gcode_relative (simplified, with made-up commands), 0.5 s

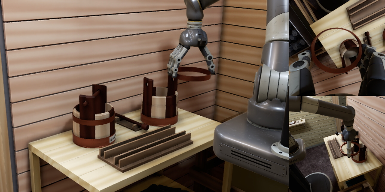R 542 -252 241, 0 0 -100, 54 84 0, 152, tips 0 -91 176, 30 82 179, 0 87 178, -30 81 179. Base. Camera -373 1008 630, 65 -69 -31, -73 -69 2

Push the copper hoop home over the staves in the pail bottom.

G91 G1 X59.3 Y24.5 Z5.3 A0.0 B0.0 C-31.7 S140.1
